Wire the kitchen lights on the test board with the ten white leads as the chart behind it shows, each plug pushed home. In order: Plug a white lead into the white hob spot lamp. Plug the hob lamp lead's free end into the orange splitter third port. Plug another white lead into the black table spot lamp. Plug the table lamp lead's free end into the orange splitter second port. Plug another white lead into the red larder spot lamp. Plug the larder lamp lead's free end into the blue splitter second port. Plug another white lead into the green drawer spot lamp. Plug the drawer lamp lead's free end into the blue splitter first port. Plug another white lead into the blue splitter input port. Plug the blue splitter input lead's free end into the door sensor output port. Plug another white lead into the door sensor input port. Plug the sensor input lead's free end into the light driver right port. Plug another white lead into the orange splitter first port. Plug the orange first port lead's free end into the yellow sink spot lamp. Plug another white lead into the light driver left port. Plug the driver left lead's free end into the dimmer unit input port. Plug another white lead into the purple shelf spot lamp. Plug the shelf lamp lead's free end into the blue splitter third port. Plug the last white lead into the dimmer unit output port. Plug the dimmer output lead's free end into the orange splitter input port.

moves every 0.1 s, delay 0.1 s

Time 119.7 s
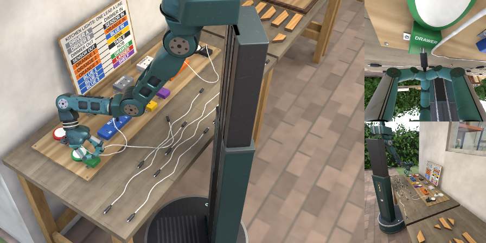C546 R419820517563577489557464574000t500496635i507504636m494504636e457758525

R499502501501500504500
R497501501501500508500
R495500501502500511500
R495500501502500513500
R494500501502500514500
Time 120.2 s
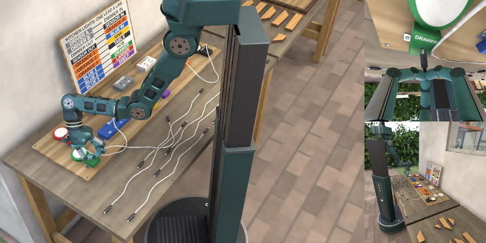C546 R419820517554584491561468573000t500496635i507504636m494504636e463761524

R493501501502500514500
R492501501503500514500
R492502501503500515500
R493503502503500515500
R493504502503500515500
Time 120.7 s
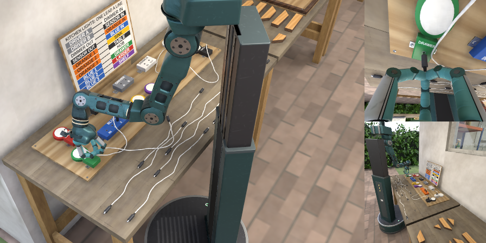C546 R416820518530595495567483572000t500496635i507504636m494504636e475765522

R492505502502500515500
R492507501502500515500
R493507501503500513500
R496507501502500508500
R499508501
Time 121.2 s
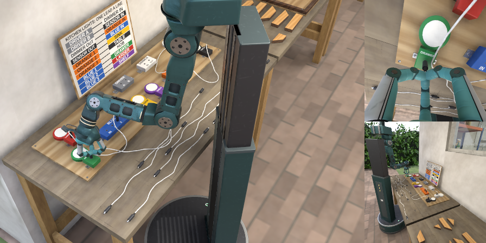C546 R411820518502600500570499571000t500496635i507504635m494504636e487768520

R501509500
R501511500
R501515500
R500519501
R501518501i471483466m529483465
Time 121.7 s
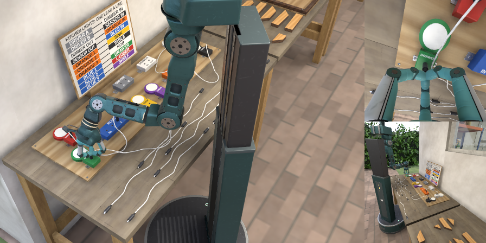C546 R411822518499600500570501571000t500496635i506504635m494504636e488768520

Ri471483467m529483466
hold
Rt500521480
R500513501t500520480i472484468m529483467
R500507501t500513487i479488479m522488478
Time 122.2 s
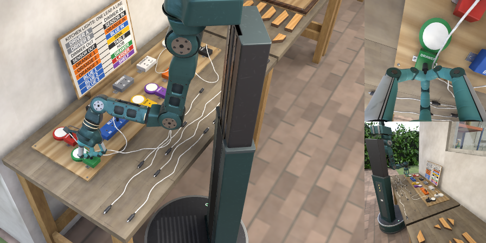C546 R411823518498600500570502572000t500496634i506504634m494504635e489768520

R500500501t500497497i496498494m504497493
R499499501t500485503i509505502m491505501
Rt500483504i512507503m488507502
Rt500482504i513507504m487507503
R500499500t500491501i508504502m492505502
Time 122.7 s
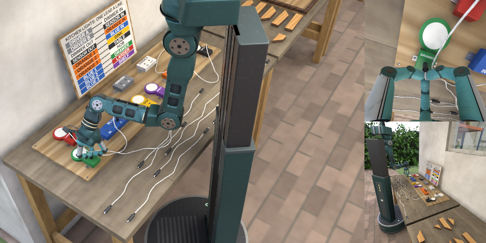C546 R411823518500600500570500572012t500485636i512507635m488507635e489769520

R501486500t500499499i502501500m498501500
R502473500503497501500t500503500i499499500m501499500
R506469502512484503500t500503500
R510470503521471505500
R514473505523467507500
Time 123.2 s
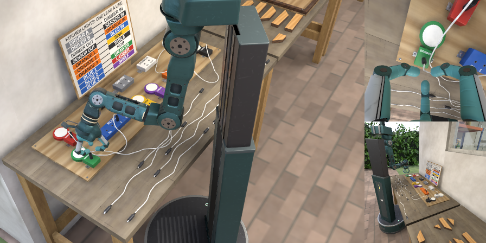C546 R412813519497600508562496578025t500479637i518511637m482511636e489768520

R517477507521468509500
R515485506515476508500
R510493505509486505500
R505498503504494502500
R501500501501498501500
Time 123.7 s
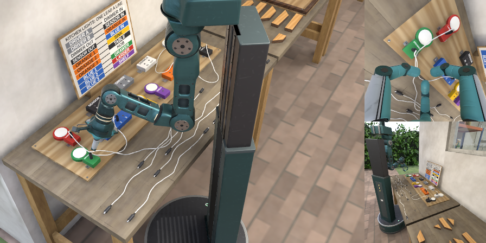C546 R419802523473590533522472594024t500480637i518510637m482510636e500769518

R499501500
hold
hold
hold
B498500503
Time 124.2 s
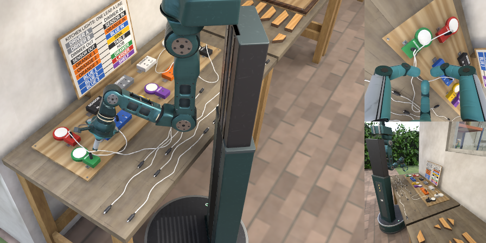C546 R419802523472590533520472594024t500480637i518510637m482510636e501769518

B493500510
B486500521
B478499532
R503499499 B470499542
B463498551
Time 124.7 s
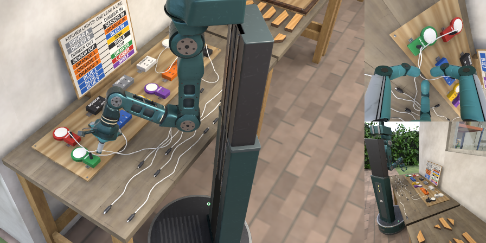C546 R424803518470590532515472595024t500480637i518510637m482510636e506769518

B458498558
B453497565
B449497571
B446496575
B445496577
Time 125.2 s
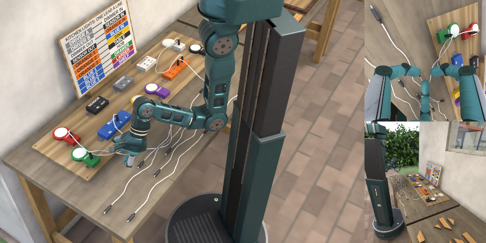C546 R450803501464590524493471596024t500480637i518510637m482510636e530769520

B444496578
B443496578
B444496577
B447496574
B450496568
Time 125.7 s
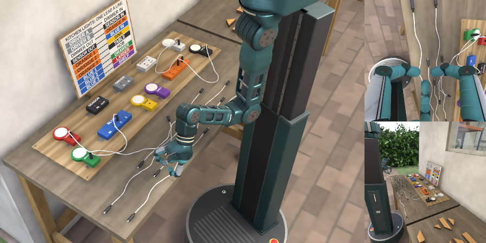C546 R489803489458590512465471589024t500480637i518510637m482510636e560769530

B454497561
B459497554
B466498547
B473498537
B479499527
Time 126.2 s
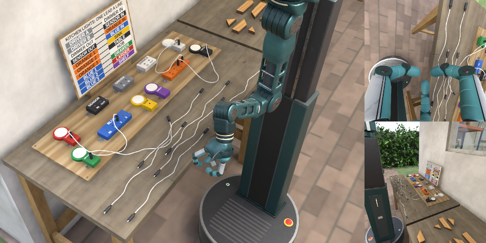C546 R521802488456590502446472579024t500480637i518510637m482510636e580769544

R498501499 B487499517
B494499507
B500499499
B502499491
B503499484
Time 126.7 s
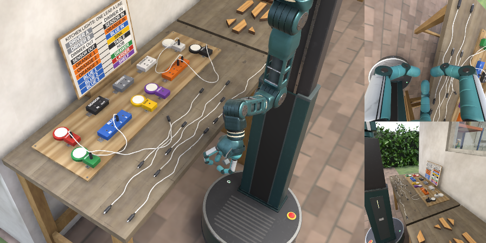C546 R528802490456590500442472576024t500480637i518510637m482510636e584769549

B503499477
R500500501 B504499469
B504499462
R499500501 B505499455
B506499449
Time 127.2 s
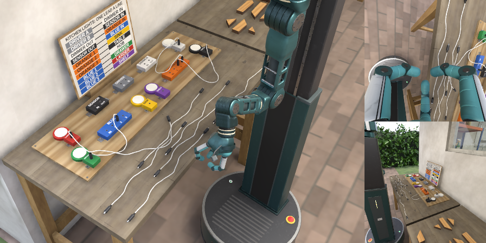C546 R520803495456590504450472582024t500480637i518510637m482510636e582769548

B508499443
B508499439
B508498434
B508498430
B509498426
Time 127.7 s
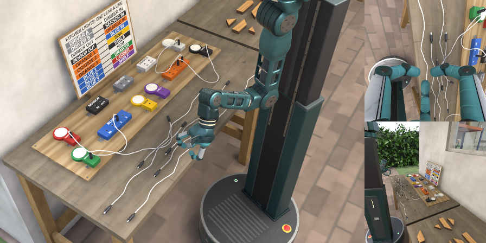C546 R503803511459590514469472591024t500480637i518510637m482510636e576769548

B509498423
R499500500 B510498422
B510498421
B510498419
R500500501500501500500 B509498419
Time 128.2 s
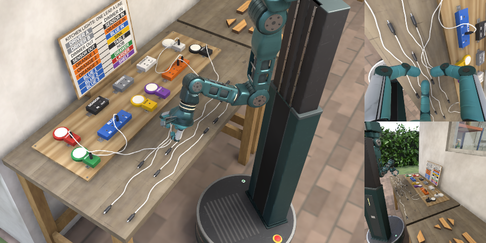C546 R488803536465590526498472596024t500480637i518510637m482510636e568769551

B509498419
R501499500500500500500 B509498419
B509498421
B509498424
B508498427
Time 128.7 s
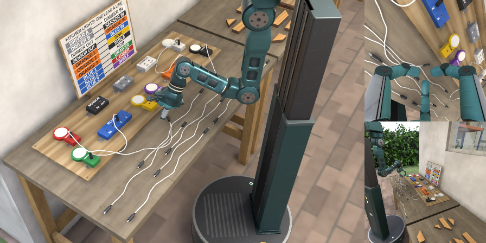C546 R481802569476590536530472591024t500480637i518510637m482510636e560769556

B507498431
B507498434
B507498439
B506498445
B505498451
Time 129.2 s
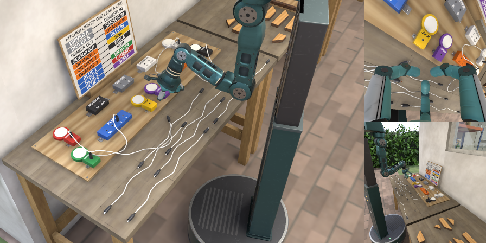C546 R482802592485590541551472582024t500480637i518510637m482510636e557769561

B504498456
B503498462
R500500499 B502498469
B502498476
B501498483
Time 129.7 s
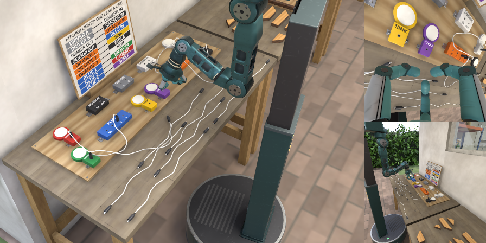C546 R486803607491590543562472573024t500480637i518510637m482510636e555769564

B500498491
hold
R500500499
hold
hold
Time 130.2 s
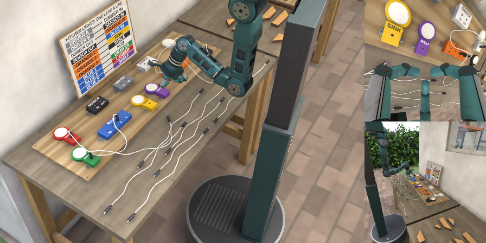C546 R487803609492590543564472571024t500480637i518510637m482510636e555769565

hold
hold
B500500500
R500503500
R500510500e500509500
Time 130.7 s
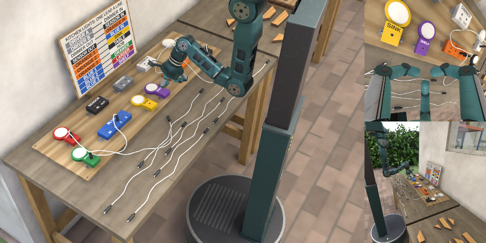C546 R487803610492590543565472571024t500480637i518510637m482510636e555769565

R500517500e500518500
R500520500e500522500
R500518500e499521500
R500513500e499516500
hold
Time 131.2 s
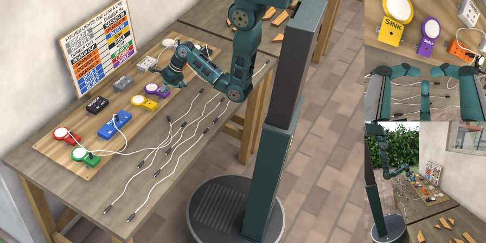C546 R487811609492590543565472571024t500480637i518510637m482510636e555777565

R500501500
hold
hold
hold
R499500497499491500500
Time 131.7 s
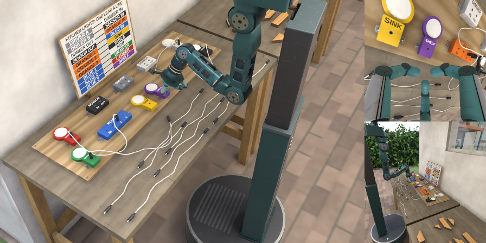C546 R487813609492590543565472571024t500480637i518510637m482510636e555779565

R499500493499480501500
R498500489502471506500
R498501485505465510500
R497501483509462511500
R496500483513461509500
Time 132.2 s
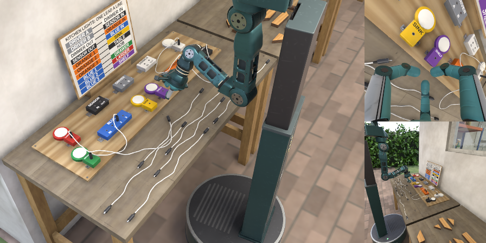C546 R485813604464586537528472592024t500480637i518510637m482510636e560779561

R496500484517462506500
R496501485519463504500
R496501486520463501500
R496500488521464498500
R496500488522465497500
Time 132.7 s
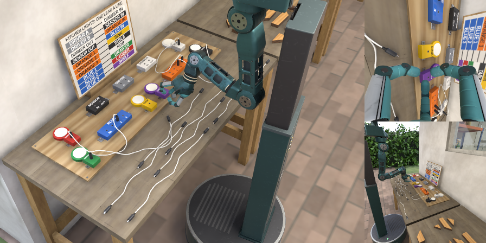C546 R482813595435571526468443575024t500480637i518510637m482510636e566778557

R496501489523465496500
R497501490523465495500
R497500490522466494500
R496500490522466492500
R496501491522466491500
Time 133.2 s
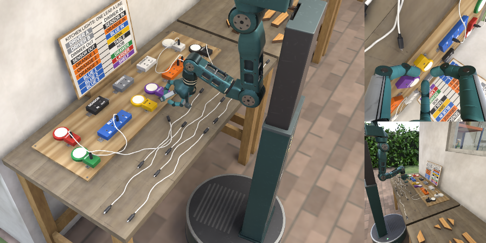C546 R480813589429570511431428511024t500480637i518510637m482510636e568778559

R496501491521465490500
R496501490521465489500
R496501490520466488500
R495502489520466488500
R495503489519466487500
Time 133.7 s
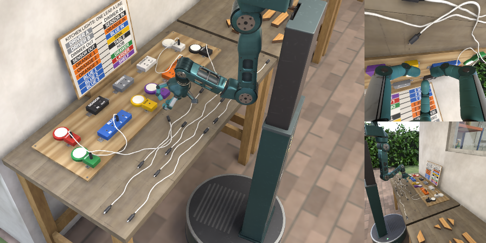C546 R479814583443582498435453440024t500480637i518510637m482510636e563779564

R495503488518466485500
R494504487517465483500
R494506486515466482500
R494508486510472478500
R494509488507479475500
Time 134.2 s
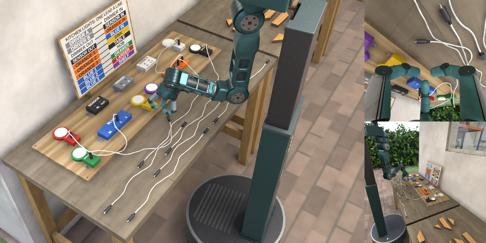C546 R477817576473596498480492402024t500480637i518510637m482510636e553779566

R495507492504485480500
R497504494502490488500
R499502497500495494500
hold
hold
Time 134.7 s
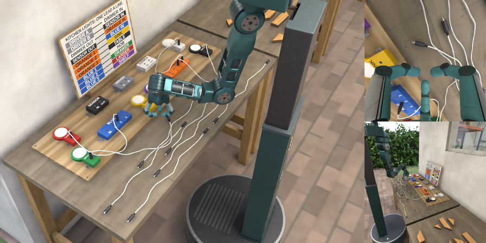C546 R475820573500600500500500400024t500480637i518510637m482510636e539778564

hold
R504505504500491501500t500497500i503502500m498501500
R508510509500482500500t500496500m497502500
R511513514500475500500
R513515516500470501500
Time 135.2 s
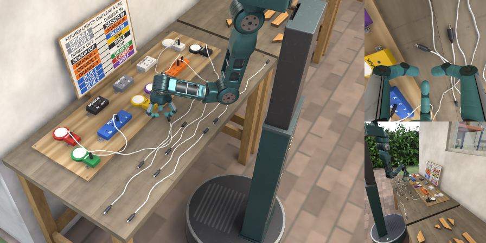C546 R478823576500600500523500403030t500476637i520512637m480512636e547779565

R513519515500468501500
R511521513500469500500
R507522509501474501500
R504522505501481501500
R502518502500489500500
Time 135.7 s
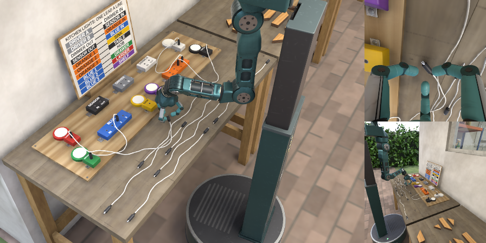C546 R483833582500600500566500425032t500476637i521512637m479512636e560779565

R501511500
R500505500
R500502500
hold
hold
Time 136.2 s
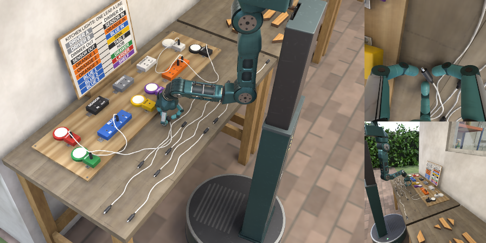C546 R483838582500600500570500429032t500476637i521512637m479512636e562779565

R500501500t500504500i497499500m502499500
R500502500t500507500i496497500m504498500
hold
Rt500504500i496497500m504498500
Rt500503500i496497500m504498500
Rt500503500i496498500m504498500
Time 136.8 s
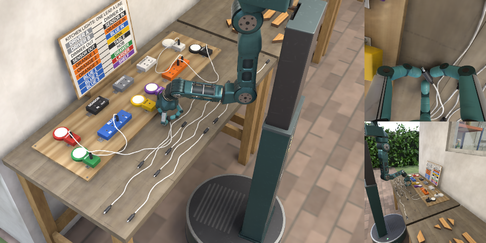C546 R483838583500600500570500429021t500483636i517510636m483510636e562779565

Rt500498500i501500500m504498500
Rt500501498i496498497m503498497
Rt500504497i492496495m507496495
Rt500507495i489494492m509495492
Ri490494493m509495494
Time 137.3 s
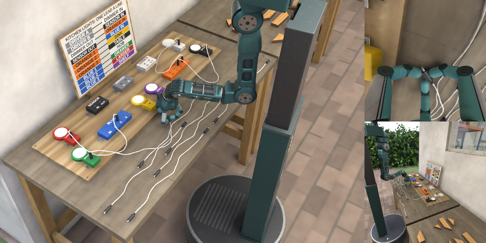C546 R483838582500600500570500429016t500484635i515509636m486508635e562779565

R500499500t500504497
R500495500t500503499m507496496
R499490500i489494493
R495487502
R492488503
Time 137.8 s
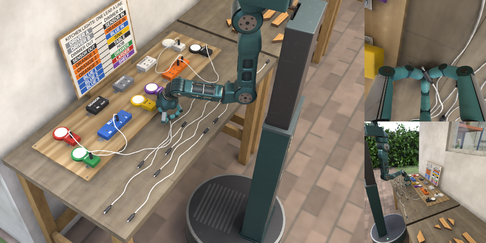C546 R483835583500600500570500429013t500487634i515508635m487507634e561779565

R492499504
R494509503m507497496
R497511501i489494493m507497496
R499508500i489494493m507497496
R500504500t500502499m507497496
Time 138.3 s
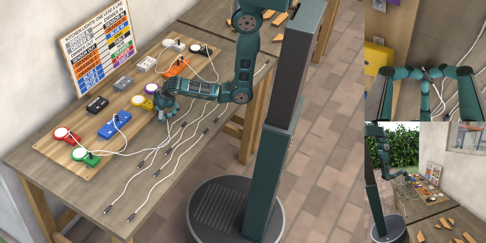C546 R480836584500600500570500429013t500487634i515508636m487507635e558779565

Rm507497496
Rm507497496
Rm508497496
Ri491496495m506498497
R500501500t500501500i497498498m502499499
Rt500499500i501500500m499500500
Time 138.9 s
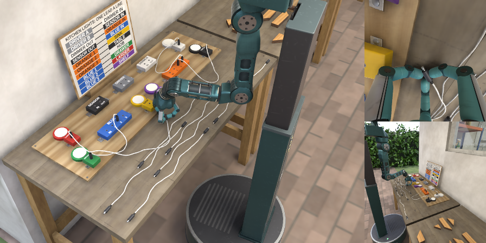C546 R480837584500600500570500429013t500486634i515509636m487507635e558779565

R500501500t500498500m499501500
Rt500497500i501501500m498501500
Rt500497500i501501499m498501499
R500498500t500493501i504502499m495503500
R500489497t500491502i504502500
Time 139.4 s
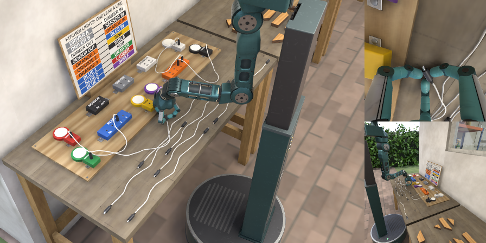C546 R480838584500600500570500429018t500485634i517510636m485509635e558779565

R501480493t500490502i502501500m496502501
R503472484t500496502i501500501m498501501
R504469478t500500501
R504476479
R503488485
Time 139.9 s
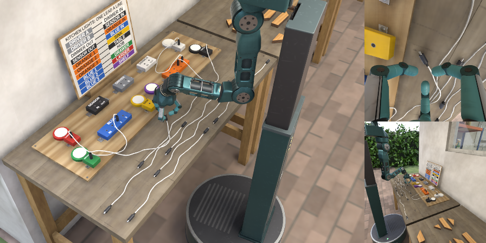C546 R481825576499600500570501429030t500476637i520512637m481511636e559779566

R501496492
hold
hold
hold
R500506502500501500500t500503500i497498500m502499501
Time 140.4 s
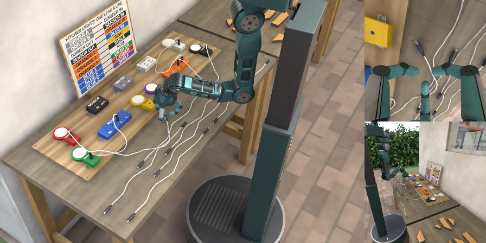C546 R482823573500600500570500429029t500477636i520512637m481511636e559779566

R500513504500502500500t500502499i497498498m502499499
R500519505500503500500t500502500i498499500m501499500
R499523505500504500500t500502499i497498498m503498498
R499522503t500505498i494496497m506496497
R500519502500501500500t500500499i499499500m501499500
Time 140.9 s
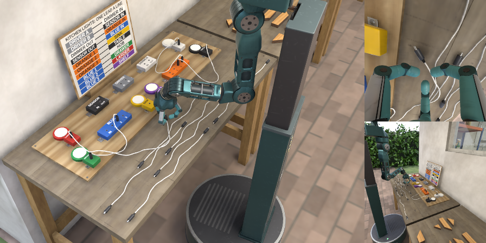C546 R482831575500600500567500426024t500479636i517510636m482510636e559779566

R500514501500501500500t500499501i502501502m498501502
R500509501
R500504500
hold
hold
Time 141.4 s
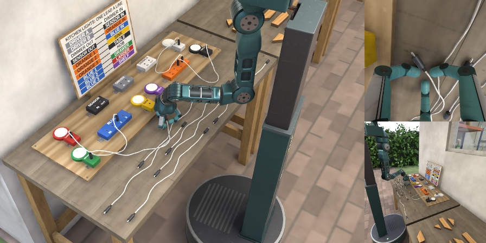C546 R482838576500600500566500425023t500480636i517510637m483510637e559779566

R500500500t500503500i497498500m503499500
R500501500t500505500i495497500m504497500
Rt500505500
Rt500504501i495497500m505497500
Rt500504500i495497500m505497500
Rt500504500i495497500m505497500
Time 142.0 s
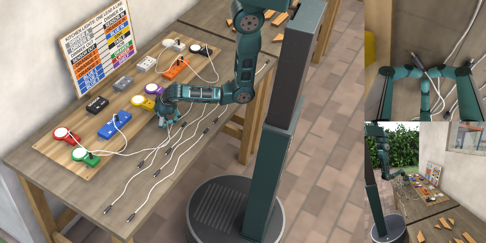C546 R482838576500600500566500425013t500485636i512507637m487508637e559779566

Rt500505500i495497500m505497500
Rt500505500i495497499m505497499
Rt500505500i494497499m506497499
Rt500506499i498499498m502499498
Rt500506499m502499498
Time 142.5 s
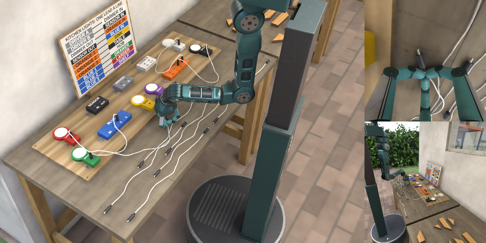C546 R482838576500600500566500425003t500491638i509505638m491505638e559779566

Rt500506495i491495493m509495493
R500497500t500514487i479488480m521488481
R500492500t500521478i470483465m529483466
R499486500t500523476i470482461m530483462
R497482500t500519482i474485470m526485470
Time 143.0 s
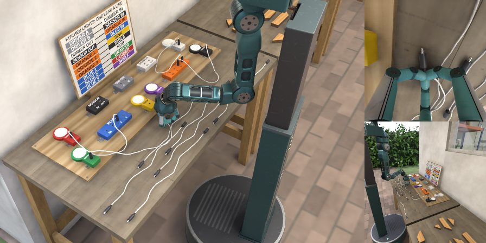C546 R482836576500600500566500425000t500495635i506503635m494503636e559779566

R495481499t500516486i477487477m523487477
R495484499t500513489i481489482m519489482
R497491499t500510492i484491487m515491487
Rm516491486
hold
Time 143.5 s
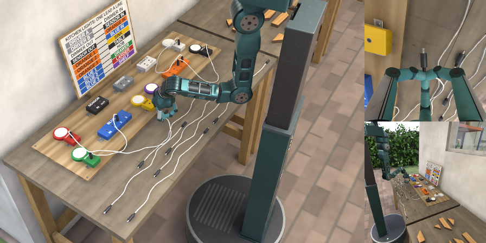C546 R480828576500600500566500425000t500494635i506503636m494503636e557779566

hold
R498487500497498501500t500511491
R496473499493496502500
R492459498489493503500
R486452495487491503500
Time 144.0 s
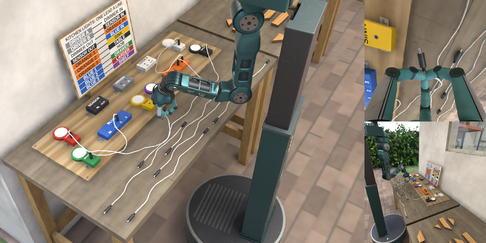C546 R479822575499600495568497427000t500494636i506503636m494503637e556779566

R472458488485491502500t500513490i482490483m518490483
R460472481485491501500t500515487i479488479m520488479
R451486478485490501500t500515488i480488480
R448496476485490501500t500511491i484490485m516491485
R448500475484491501500t500514489i481489482m519489482
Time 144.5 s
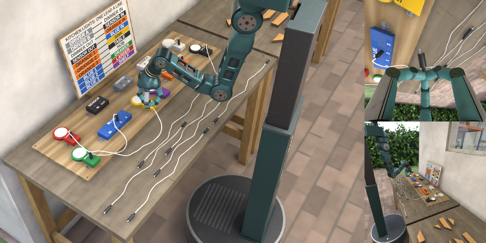C546 R462804567498595468580482443000t500494636i506503636m494503637e535777568

R449502475484492501500t500516486i478487477m522487477
R450506478485492500500t500518484i476486473m524486473
R452512482486492500500t500520481i474485469m526485469
R462521490487493500500t500522479i472484465m528484465
R474527497490495499500t500523478i471483463m529483463
